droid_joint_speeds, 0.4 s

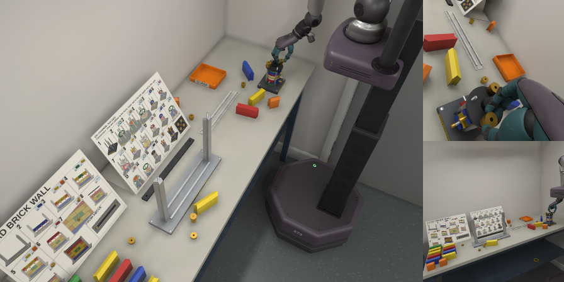R joints 38 69 -2 113 -73 -40 -3, 383 -124 152, 0 0 -100, 81 58 1, 16, tips 16 31 124, 24 62 125, 6 63 124, -10 41 57, -22 41 52. Torso joints 986. Base. Camera -59 1315 1258, 33 -56 -76, -86 -51 0

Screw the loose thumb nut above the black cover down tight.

[-0.30, 0.04, 0.19, 0.37, 2.10, -0.46, -0.05, 0.98, 0.001, 0.015, -0.006, -0.002, -0.004, 0.000, 0.001, -0.007, -0.001, 0.001, 0.003, -0.002, -0.001, 0.003, -0.003, -0.015, 0.000, 0.000, 0.000]
